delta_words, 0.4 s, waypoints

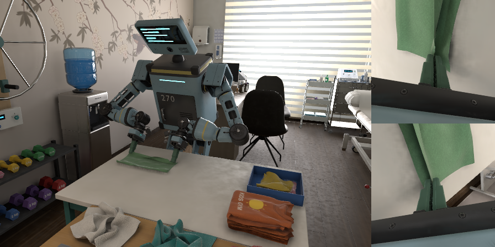R -303 597 1434, -26 82 -51, -40 -57 -72, 2. L -55 597 1320, -27 82 -51, 37 58 73, 2. Base. Camera 1420, 0 28 96, 100 -2 0

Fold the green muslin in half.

R left 1 up 5 near 1 tipaway 0 open 2 L left 1 up 15 tipaway 0 open 3
